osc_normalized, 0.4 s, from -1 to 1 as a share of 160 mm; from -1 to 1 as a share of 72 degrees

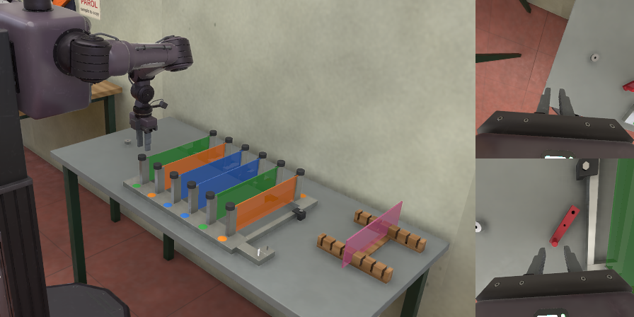R 430 51 79, 0 0 -100, -2 -100 0, 36. L 384 358 181, 0 0 -100, 26 -97 0, 16. Base. Camera -616 -1379 891, 66 61 -44, 69 -72 6

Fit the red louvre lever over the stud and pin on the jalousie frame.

[0.019, 0.019, -0.023, -0.002, 0.003, -0.007, 0.34, 0.000, 0.000, 0.000, 0.000, 0.000, 0.000, 0.71, 0.000, 0.000, 0.000]
